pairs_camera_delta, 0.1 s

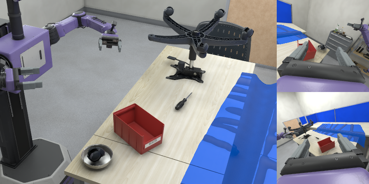R -409 -60 1420, 94 -10 33, 33 56 -76, 94. L -153 -239 1903, 9 61 -79, -98 -7 -16, 94. Camera 1203, 4 -84 -55

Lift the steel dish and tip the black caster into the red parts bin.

R: position x=-1 y=+21 z=+14 rotation rx=-0.1 ry=+0.0 rz=+0.0 | L: position x=-1 y=+21 z=+14
